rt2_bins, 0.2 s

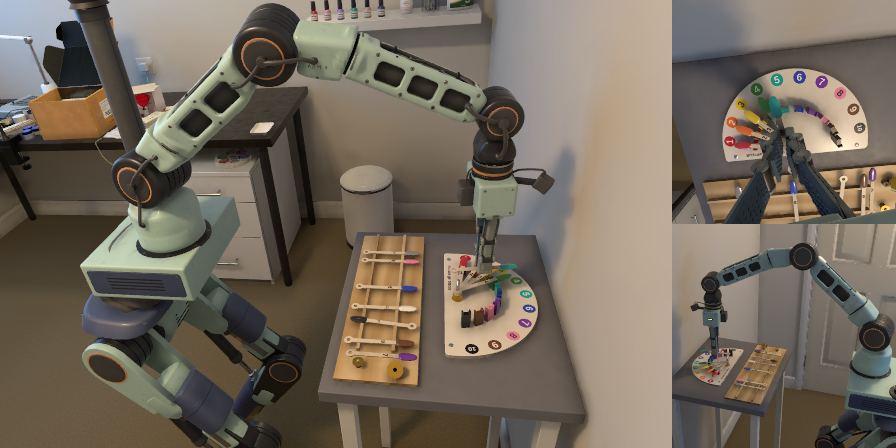R 636 -5 86, -1 0 -100, 15 -99 0, 7. Base. Camera 549 -745 648, -20 82 -54, 98 17 -10

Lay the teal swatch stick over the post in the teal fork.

0 132 124 122 128 128 128 255 128 128 128
